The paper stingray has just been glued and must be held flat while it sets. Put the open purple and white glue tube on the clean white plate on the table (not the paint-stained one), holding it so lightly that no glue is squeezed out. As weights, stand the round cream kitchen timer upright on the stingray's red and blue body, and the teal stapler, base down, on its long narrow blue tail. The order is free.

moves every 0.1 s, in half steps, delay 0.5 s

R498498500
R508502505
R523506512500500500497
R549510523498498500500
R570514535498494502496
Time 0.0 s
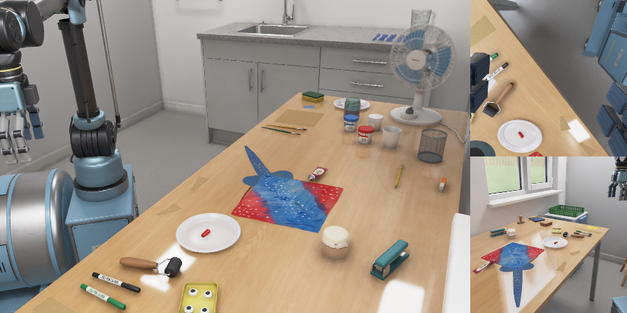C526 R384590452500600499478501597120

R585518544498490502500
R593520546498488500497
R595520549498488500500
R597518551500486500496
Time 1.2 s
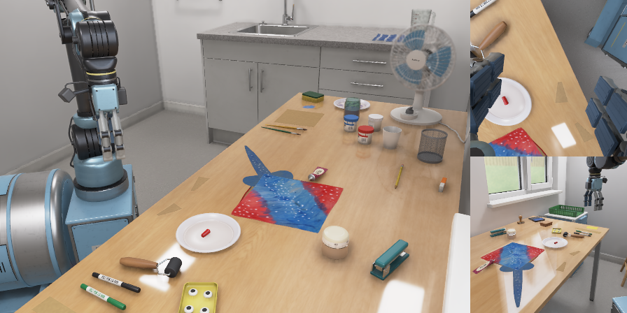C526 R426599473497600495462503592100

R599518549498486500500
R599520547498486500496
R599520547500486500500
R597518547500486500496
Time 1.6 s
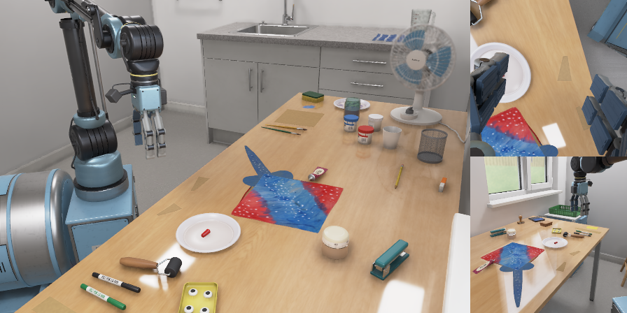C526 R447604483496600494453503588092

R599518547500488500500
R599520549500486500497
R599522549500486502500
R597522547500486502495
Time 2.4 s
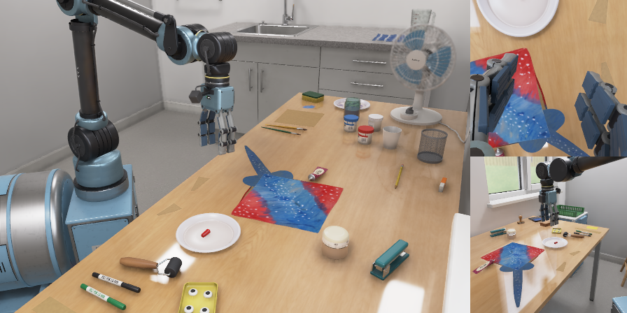C526 R488612504494599491436503577075

R595532547500486502500
R595536547500488502496
R593538546500488500500
R593538544500486500500
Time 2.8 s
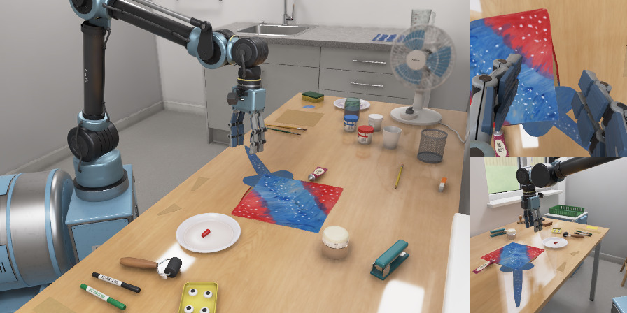C526 R509618514493599490429503570066

R591540544500486502500
R591542544500486502500
R587542542500488502500
R582540540500492502497
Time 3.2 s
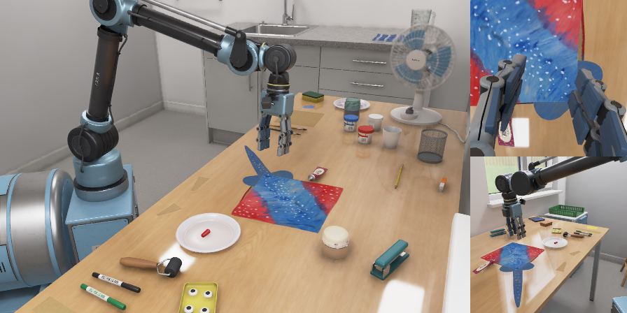C526 R529626524492599488423502563058

R566534533498494500500
R548524525
R527510512
R512502505500500500500
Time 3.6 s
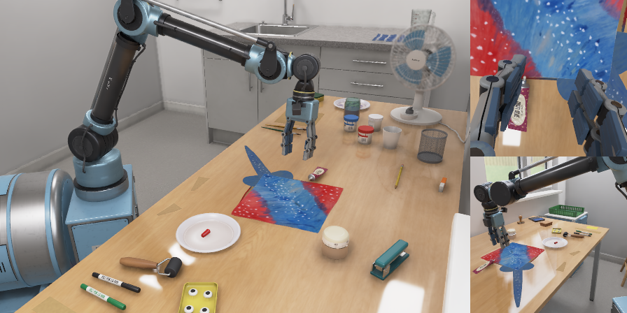C526 R548635534492599487417500555058

hold
hold
hold
hold
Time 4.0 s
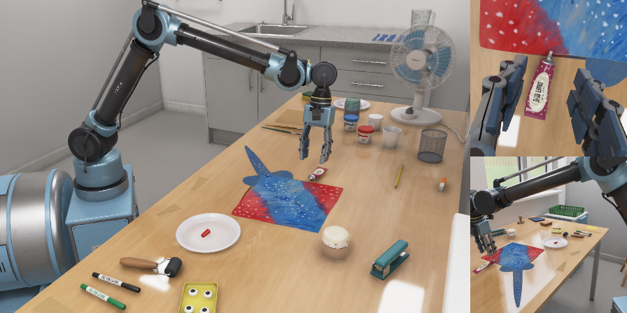C526 R561641540491598485415500552055

hold
R496496498
R496494498
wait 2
R498502500500500500492
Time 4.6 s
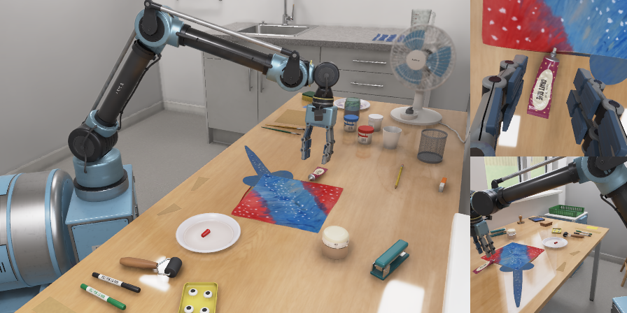C526 R562642540491598485415500552055

R496518500500504500500
R496538498500508500487
R494554494500508500500
R492558493500506500500
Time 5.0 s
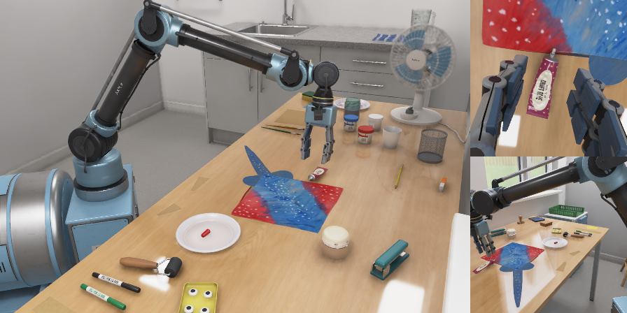C526 R561641540491598485415500552055

R494546494500504500497
R496528496
R496512498
hold
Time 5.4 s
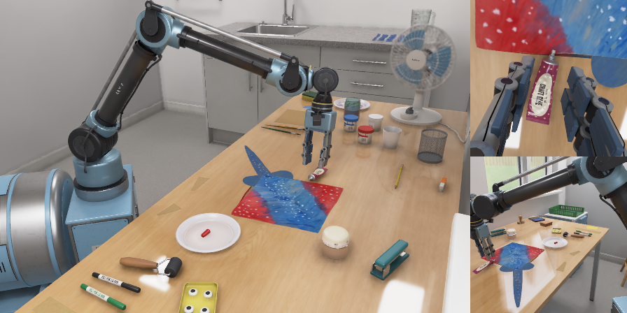C526 R561647540490598485417500555041

hold
R500496498500500500497
hold
R498496500500500500496
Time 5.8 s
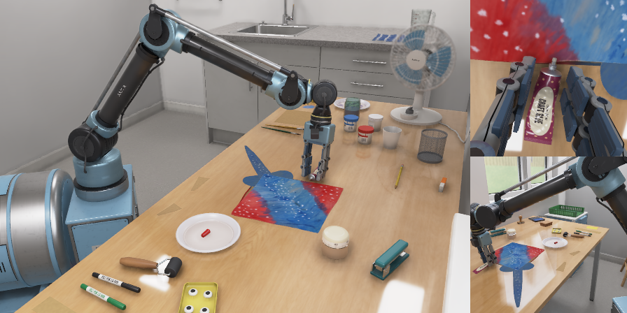C526 R560656539490598486418500557038

hold
R498498500500500500497
hold
R500496500
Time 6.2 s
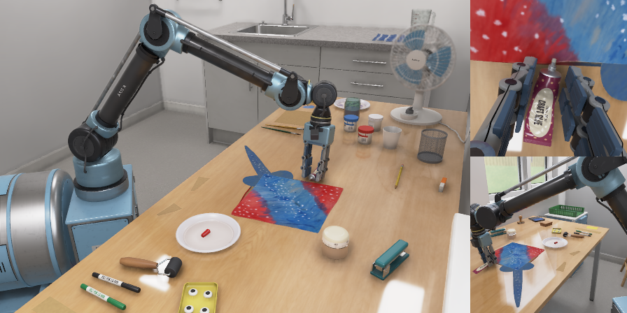C526 R560656539490598485418500557035

R500484502
R502470504
R502454506
R504444506
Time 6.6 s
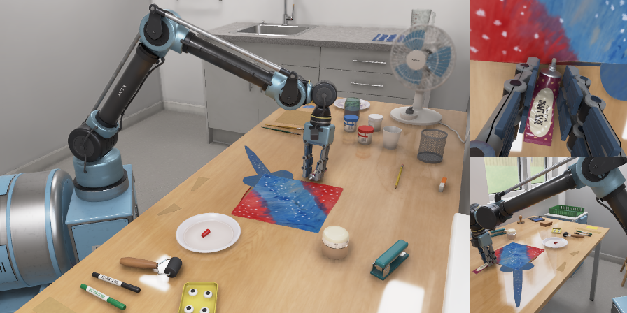C526 R560656539490598486418500557028

R502448506
R502462504
R500480502
hold
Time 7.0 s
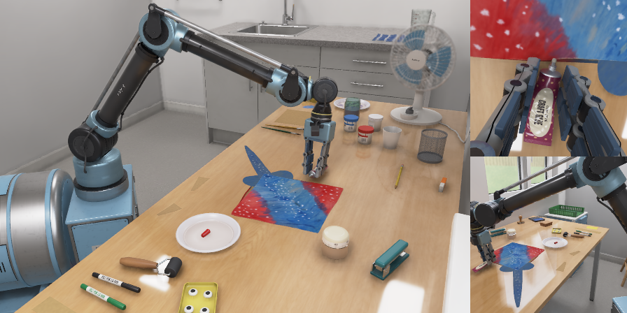C526 R561652539490598486418500557028

hold
R489492489
R476484476500498498500
R459476459500492498500
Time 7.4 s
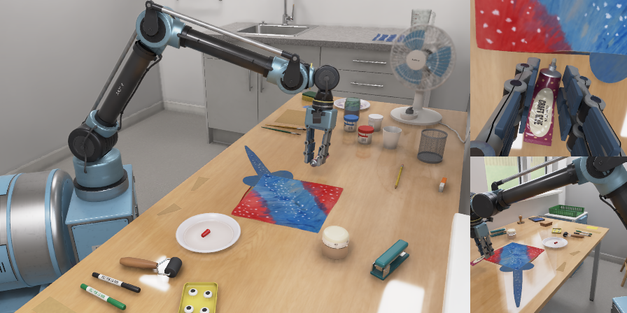C526 R561643541490598486418500557028

R448474446500488500500
R436474434500484500500
R429478427500480500500
R421484422500480500500
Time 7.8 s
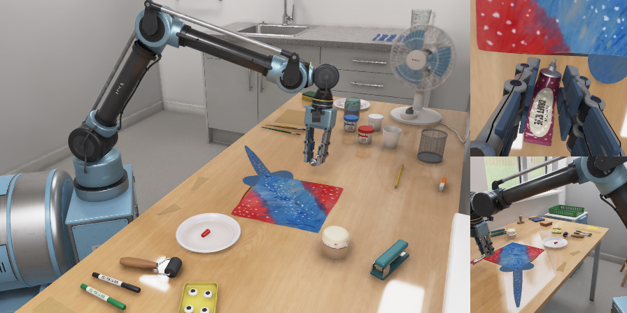C526 R560642539490598485418500557028

R421490420500480500500
R423494421500480500500
R423496423500480500500
R423498423500480500500
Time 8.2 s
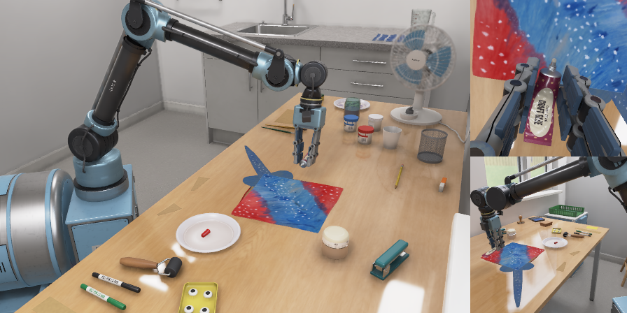C526 R549638528492599485413500549028

R423498423498480500500
R423502423498480502500
R423504423498480502500
R423510423500480500500
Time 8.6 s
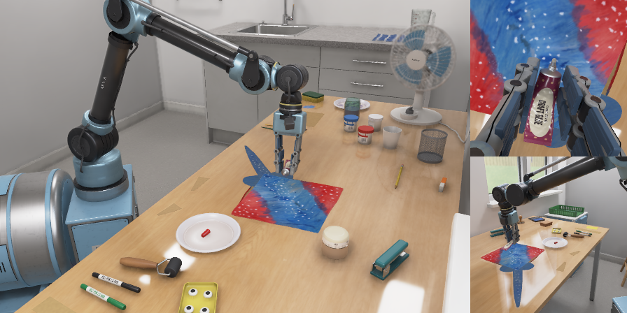C526 R533636511495599484407500535028

R423514425500480500500
R431516429500482500500
R442516440498486502500
R457514457498492502500
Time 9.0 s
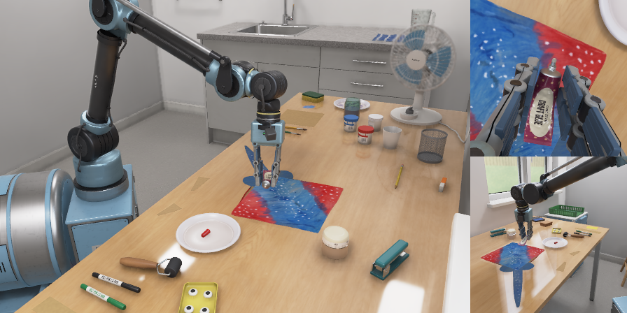C526 R518637495497599483402500521028

R470510472
R483504485500498500500
R494500494
hold
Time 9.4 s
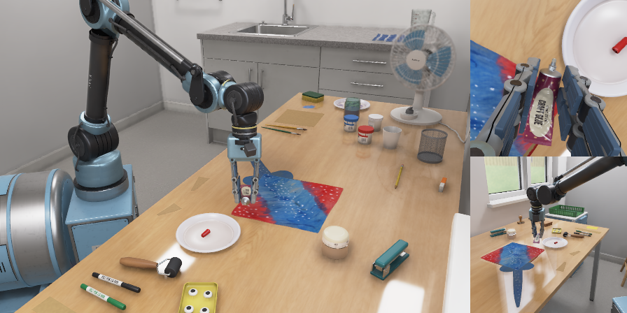C526 R503640480500599483400501508028

hold
hold
hold
hold
